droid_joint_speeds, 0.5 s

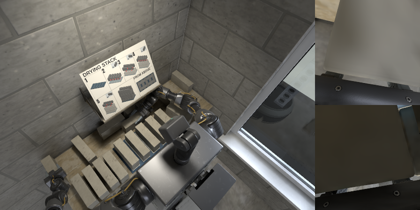R joints 45 30 -47 70 -68 13 20, 556 -124 770, 1 84 -54, -100 1 0, 60. L joints 46 68 -87 94 9 -26 85, 602 489 771, 84 0 -54, -1 100 0, 60. Torso joints 694. Base. Camera -62 297 2068, 38 -41 -83, -67 -74 5

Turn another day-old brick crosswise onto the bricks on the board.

[0.03, 0.13, 0.12, 0.34, -0.08, -0.03, 0.25, 0.55, 0.13, 0.18, 0.10, 0.29, -0.24, -0.12, 0.08, 0.54, 0.002, 0.000, 0.000, 0.000]
